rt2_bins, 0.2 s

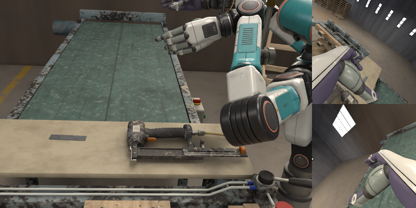R 604 148 419, 53 80 -28, 84 -54 7, 93, tips 15 -10 122, 21 103 119, 4 105 123, -13 105 119, -28 101 98. L 358 424 392, 92 6 -40, 9 -99 6, 80, tips 15 10 122, 18 -103 119, 4 -67 118, -13 -72 121, -27 -82 105. Camera -176 1099 618, 57 -68 -46, -74 -67 6

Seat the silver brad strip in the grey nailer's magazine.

0 128 128 128 128 128 128 0 128 128 128 128 128 128 128 128 128 128 128 128 128 128 128 128 128 128 128 128 128 77 128 128 128 128 128 128 129 134 118 130 140 110 133 148 105
